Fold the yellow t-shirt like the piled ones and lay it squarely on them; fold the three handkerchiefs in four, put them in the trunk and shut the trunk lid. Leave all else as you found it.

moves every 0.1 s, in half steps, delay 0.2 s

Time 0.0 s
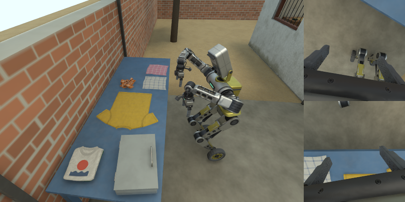C540 R562703556500600500511500401110e586661622 L564706466500600500489500599110e627663433

hold
E491500
E467498
E433496
E400495
E376494
E366493
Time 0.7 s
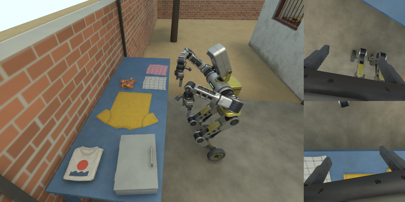C540 R562703556500600500511500401110e586661622 L564706466500600500489500599110e627663433

E371493
E391494
E424496
hold
hold
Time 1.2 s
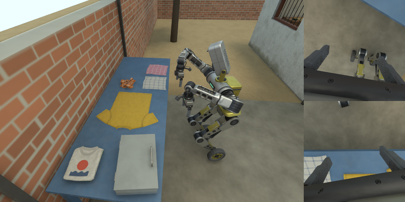C540 R562703556500600500511500401110e586661622 L564706466500600500489500599110e627663433

hold
hold
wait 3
B500500503
B500500513
B500500527
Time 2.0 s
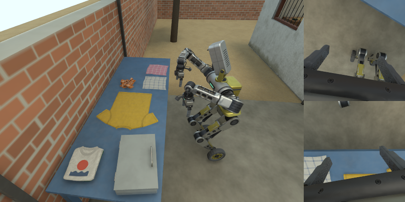C540 R562703556500600500511500401110e586661622 L564706466500600500489500599110e627663433

R500500497 B500500541
L501500497 B500500553
B500500563
L502500499 B500500569
L502500499 B500500573
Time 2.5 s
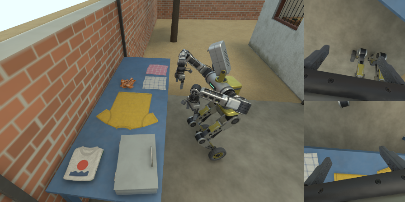C540 R562703544500600500522500402110e578661613 L574706455500600500478500598110e640663429

L502500499 B500500574
B500500572
B500500566
R500500500 B500500558
B500500548
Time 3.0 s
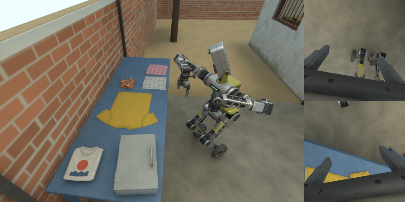C540 R566703517500600500547500412110e563661588 L602706435500600500453500588110e673663428

B500500536
L498500502 B500500522
R498500502 B501500509
L496500502 B508500501
B520500499
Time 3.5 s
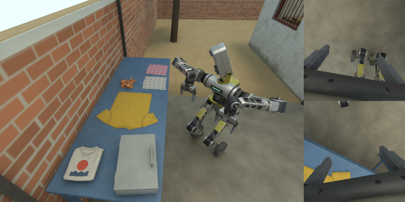C540 R572703501500600500561500421110e558661571 L621706426500600500439500579110e692663431

B534500499
L498502496 B545500499
B554500500
B560500500
B563500500
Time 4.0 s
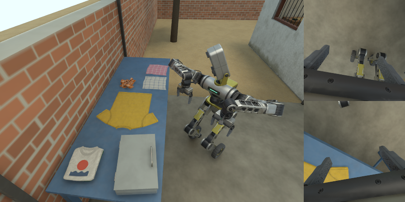C540 R562703494500600500561500421110e547661563 L610706419500600500439500579110e681663423

B562500499
B558500499
B551500500
B542500500
B531500500
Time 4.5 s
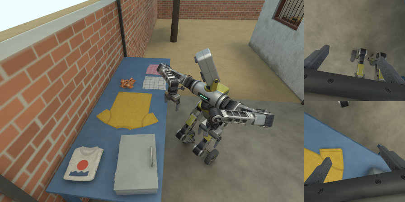C540 R535703474500600500561500421110e521661543 L584706399500600500439500579110e655663403

B518500500
B506500498
B499500491
B498500480
L498500500 B500500468
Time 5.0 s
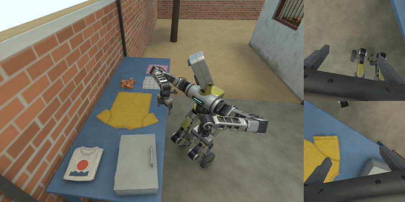C540 R524703465500600500561500421110e510661534 L572706390500600500439500579110e643663394

R498500502 B501500458
R498500502 B501500448
L498500502 B500500439
B500500432
B500500427
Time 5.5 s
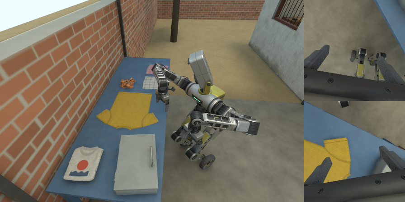C540 R519703477500600500550500413110e514661548 L557706396500600500450500587110e628663392

B500500424
R501500502 B500500422
B500500422
B500500424
B500500428
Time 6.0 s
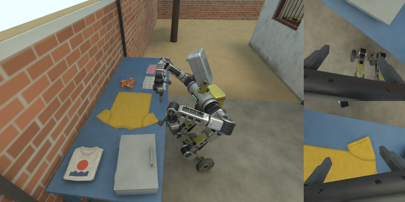C540 R514703505500600500524500403110e529661575 L528706417500600500475500597110e595663393

B500500434
B500500441
R499500499 B500500449
B500500459
B500500471
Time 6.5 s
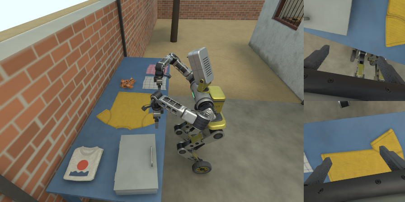C540 R517703531500600500498500400110e549661595 L507706442500600500501500600110e566663402

L501500499 B500500482
R500500497
L500500497
L500500497
hold
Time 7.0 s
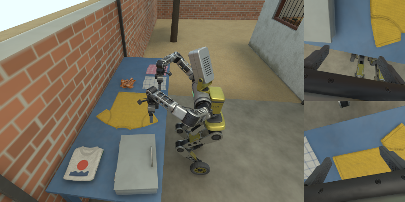C540 R519703541500600500489500401110e557661601 L501706453500600500511500599110e555663407

hold
E503500
E521503
E551507
E585512
E611515
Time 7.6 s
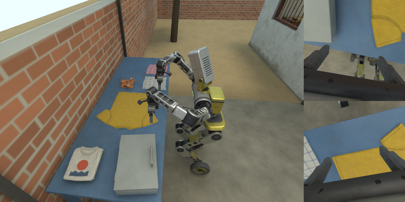C540 R519703540500600500489500401110e557661600 L502706453500600500511500599110e556663407

E622516
E614515
E590512
E554507
hold
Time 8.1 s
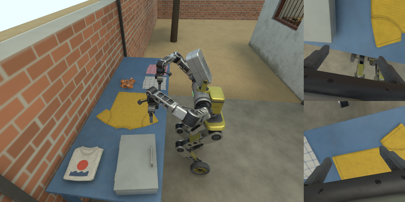C540 R519703540500600500489500401110e557661600 L502706453500600500511500599110e556663407

hold
hold
hold
hold
hold
R496506504500506500460 L500506504500506500460
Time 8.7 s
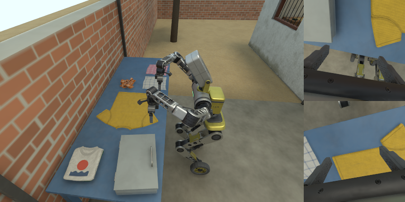C540 R519703540500600500489500401110e557661600 L502706453500600500511500599110e556663407

R493514511500514500460 L503512510500514500460
R490522517500520500460 L504520516500520500460
R486528522500526502472 L504524522500526502478
R485534528498532502500 L507530523498532502500
R483536530498536500500 L507534525498536500500
R481536530500536500500 L505534528500538500500
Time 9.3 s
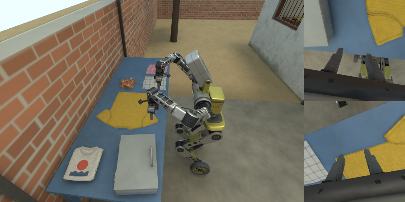C540 R517707544499600500475500403042e557663603 L502710456499600500525500597050e554665407

R481536528500536502500 L505534528500536500500e489504507
R481536530498536502500 L507534527500536502500
R482536532498536500500e508510517 L507534527498536502500
R481536530500538500500 L507534527498536500500
R481536530500538502500 L507534527500536500500
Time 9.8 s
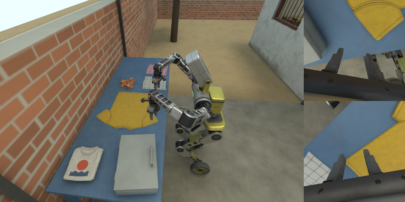C540 R512717552498600499444498417042e558667608 L504719463498600499556501583050e551667408

R481538530498536502500 L505532528500538502500
R481536530498536502500 L505534528500536502500
R481536530500536502500 L507534527500536500500e485504514
R481536530500536500500 L507534527500536500500
R481536530498536500500 L507534527498536502500
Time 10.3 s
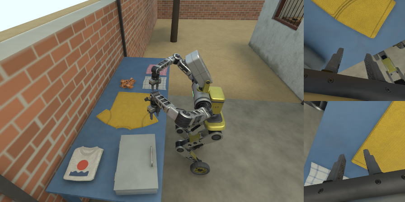C540 R507727560497600499419497441042e559670612 L506728471497600499581503559050e547670411

R482538532500536502500 L507534527498536502500
R481536530500536502500e501508506 L507534527500536500500
R481536530498536502500e501508506 L505534528500536500500
R481536530498536502500 L505532528500536502500
R483536530500536500500 L507532527500536502500
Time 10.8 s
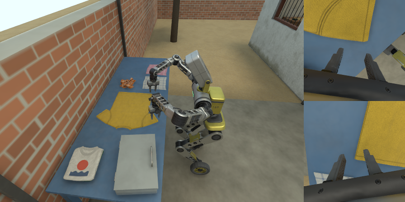C540 R502737569496600500404496472042e559674614 L508738478496600499596504528050e542672415

R485534528500534500500 L507530525500534500500
R485530524500530502500 L504528522498530500500
R488524519500522502500 L504522518500524502500
R491516513500516500500 L503516512500516502500
R497508506500508500500 L503508506500508500500
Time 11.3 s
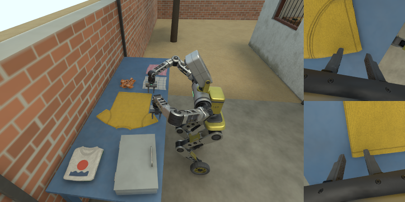C540 R497746576495600500400495504042e559678616 L509746485495600500600505496050e537675419

hold
hold
hold
R500504500 L498504500e500494504
R500510500 L498510500
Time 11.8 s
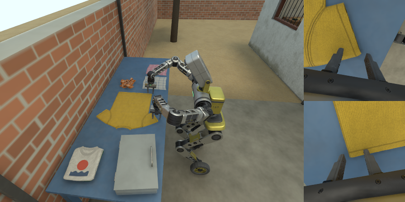C540 R496748578495600501401495511042e558679616 L510748487495600501599505488050e536676420

R500518500 L500516500
R500522500 L500522500
R500522500 L500524500
R500522500 L500522500
R500518498 L500518500
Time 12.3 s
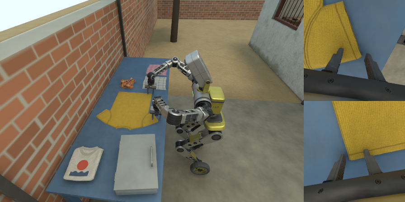C540 R496752578495600501401495511042e558680616 L509752487495600501599505489050e535677421

R500514498 L500514500
hold
hold
R500508500500500500497 L500508500500500500497
R500506500 L500506500
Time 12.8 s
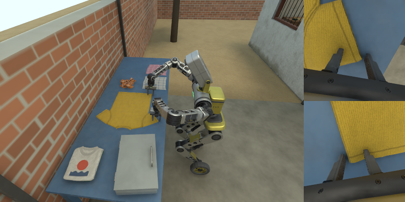C540 R496755578495600501401495511042e557682616 L509755487495600501599505489050e534678421

R498506500500502500497 L496506500500500500497
hold
R498506500500500500497 L496504500500500502497
hold
R500506500500500500497 L498504500500500502497
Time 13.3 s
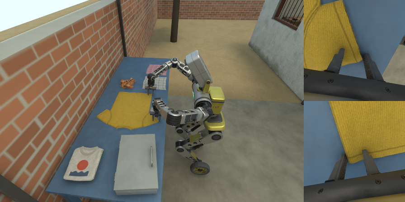C540 R496755578495600501401495512034e557682616 L510755487496600501599505488042e534679421

hold
R500506500500500500497 L498506500500500500497
hold
R500506500500500498497 L498506500500498500497
hold
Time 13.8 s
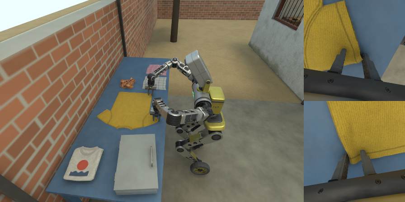C540 R496755578494600501401494511028e557682616 L510755487495600501599505488037e534679421

R502506500500500498497 L498504500500500500497
hold
R502506502500500498497 L500504498500500500497
hold
R502506502500500498497 L500504500500500500497
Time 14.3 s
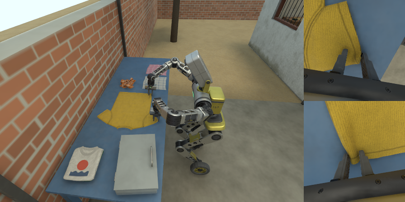C540 R496755578494600501401494511020e557682616 L509755487495600501599505488028e534679421

hold
R502506502500500498497 L502504500500500498497
hold
R502506502500502498497 L502506500500500498497
hold
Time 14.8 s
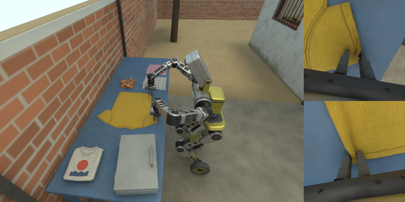C540 R496755578494600501401494511014e557682616 L509755487494600501599506488023e534679421

R502506500500500498497 L502504498500500498497
hold
R502506502500500500497 L502506500500500500497
hold
L502506500500500498497
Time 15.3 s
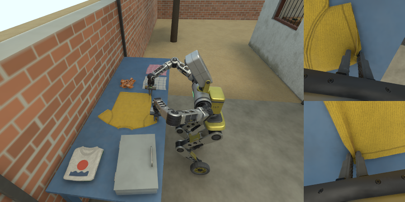C540 R496755578494600500401494511004e557682616 L509755487494600501599506488015e534679421

hold
L502506498498500498497
R502506500500500498496
L502506500500500498497
hold
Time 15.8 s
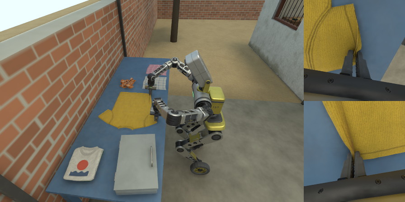C540 R496755578494600500401494512004e558682616 L509755487494600501599506488009e534679421

R502508502502500498508
hold
R502506502500500498490
hold
hold
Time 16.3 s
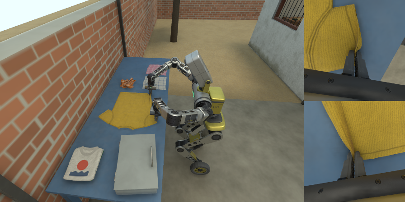C540 R496755578494600501401494512004e557682616 L509755487494600501599506488004e534679421

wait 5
R504502500 L504500498
R510496499 L508494497
R516488500 L516488498
R522482499e513484507 L524482497
R532486496500500498500 L532486496500498498500
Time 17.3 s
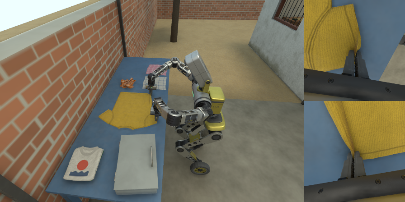C540 R497754578495600501401495512004e558682616 L510754487495600501599505488004e535679421

R538492496 L538492496
R540496495500500496500 L540496495500500496500e509488493
R540496495 L540496495
R540498495500500496500 L540498495
R542500495 L540498495500500498500
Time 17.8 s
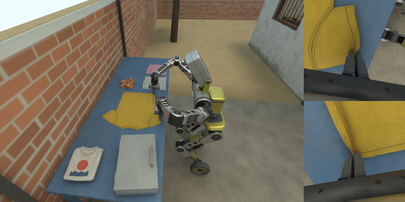C540 R506751577496600500401496511004e563679620 L520751486496600501599504489004e537676418

R542498495 L540498495500500496500
R540498495500500498500 L542500495
R540500495500500496500 L542500495500500496500
R540500495 L540500495
R538500496500500498500 L536500496
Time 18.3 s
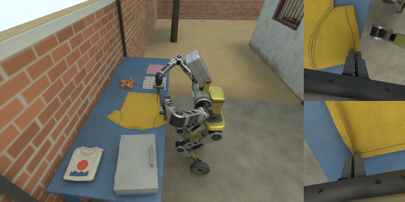C540 R517751575498600500401498512004e568678624 L531751484498600500599502489004e539675416

R534500496500500498500e515494506 L532500496
R526500497 L526500497500500498500
R518500498500500498500 L518500498e504492502
L510500499
hold
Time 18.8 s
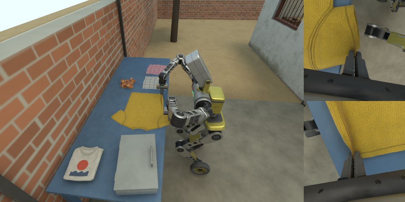C540 R526751574500600500401500512004e573678627 L539751483500600500599500489004e541675414

hold
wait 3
R500496500 L500492500
R500492500 L498482500
R500488500 L496470500
R498486500 L494464501
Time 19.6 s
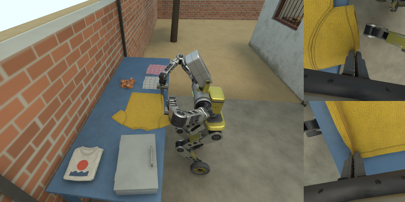C540 R527751574500600500401500512004e573678627 L540750483500600500599500489004e541673414

R496484500 L488458501
R494482501 L482454502
R490482501500500498500 L476454503
R490482501 L472456503
R488484501500500498500 L466460504500500498500e503484508
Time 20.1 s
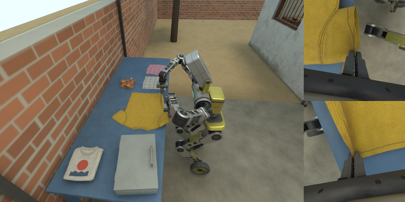C540 R526747574500600500401500512004e573677627 L537740484500600500599500489004e544670413

R486484502500500496500 L460462505
R484486502499500494500 L454466505498500498500
R484488502499500494500 L452468505
R482490502499500494500 L450472506500500498500
R482492502499500492500 L446476506
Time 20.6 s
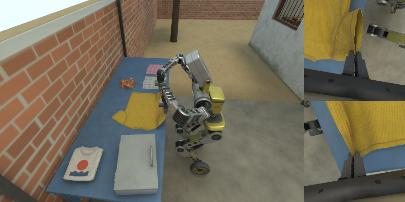C540 R522742575504600500401504512004e571675625 L527729485501600500599499489004e544667415

R480494502499500492500 L442482507500500496500
R478494502499500492500 L443486509500500496500e483498528
R478496502499500490500 L440490507500500496500e483498530
R478498503499500490500 L438494507500500496500e481504530
R478500502499500488500 L438502507500500496500e478508535
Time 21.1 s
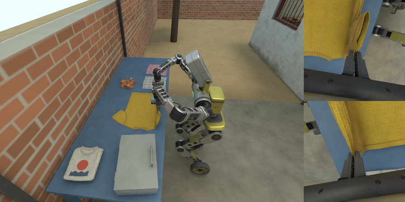C540 R517740575510599499401510512004e567675621 L513723487505600500599495488004e540667421

R478502502499500488500 L438504507500500496500
R478504502499500488500 L440508507500500496500
R480506502499500488500 L440514507500500496500
R480508504499500488500 L442520507500500496500
R480510502499500488500 L444522506500500496500
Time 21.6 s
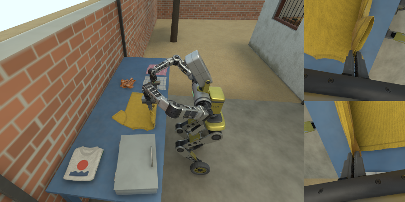C540 R511740576521598497403521511004e560676616 L496723488509600499599491489004e534670431

R482510502499500488500 L448526506
R484512502499500488500 L452530505500500496500
R484514502499500488500 L454536505e481522546
R484516502501500490500 L458538507500500498500
R488516501499500492500 L464540504498500498500
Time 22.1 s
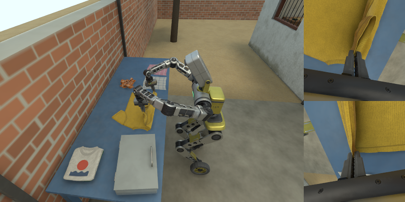C540 R506743577532595496406532511004e553680610 L482729490514599499598486488004e527677442

R490516501499500492500 L468544504498500496500
R492518501499500492500 L474546503
R492520501499500494500 L478546502
R496518500 L484544502500500500500
R496516502500500498500 L490540501
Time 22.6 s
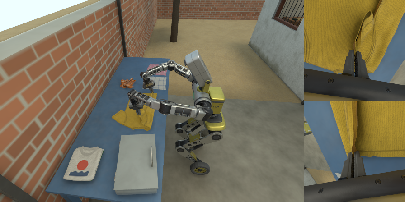C540 R503747577540592495409540511004e548684605 L472741491517599498598483488004e524685453

R498512502 L496532500
R500508500 L498522500
L500512500
R500502500 L500504500
hold
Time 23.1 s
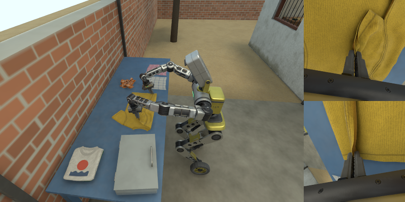C540 R502751577542591495410542510004e546687604 L470750491517599498598483488004e522691456

hold
R496500500500500502535 L500500500500500500540
R490500501500500504500 L498500500500500502540
R484500502501500506500e497490490 L496500500501500506525
R482500502501500508500e497492492 L494500501501498508500
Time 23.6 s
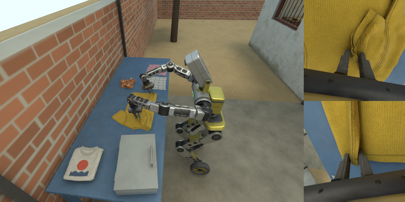C540 R502751577541591495409541511035e546687604 L470751491517599498598483488037e522692456

R480498500501500512500 L490500501501498508500
R478498502501500512500 L488498501501500508500
R478498502501500512500 L486498502501502508500
R480498502501500512500 L484500502501500510500
R480498502501500512500 L482500502501500510500
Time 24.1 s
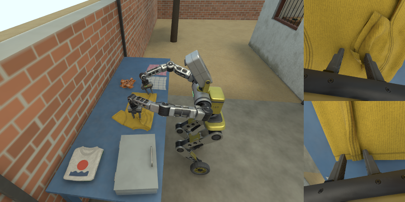C540 R496751578532594496406533511039e546685602 L467751492510600499599490489046e523691454

R482496502501500512500 L480496502501500508500e503494506
R484494502502500514500 L478492502501500506500e502494516
R488494501502500514500 L480490502501500506500
R492492501501500512500 L486486502500500504500
R494488501501500512500 L490480501500500504500
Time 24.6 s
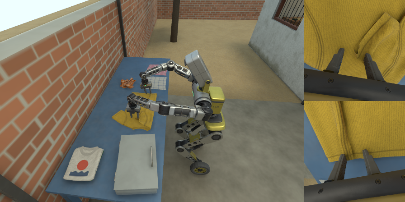C540 R492750579521598497403521511039e547684603 L462750492502600499599498489046e523690455

R496482502501500512500 L496478502
R500476502501500512500 L500478502
R500476502501500512500 L500478502
R500476502501500510500 L500480500
R502480500501500506500 L500484500
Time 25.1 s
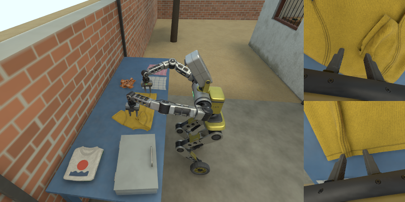C540 R491745579510600499401510512039e550680607 L461745493500600500599500489046e523688456

R502486500500500504500 L500490500
R500494500
hold
L500500500
R502500500
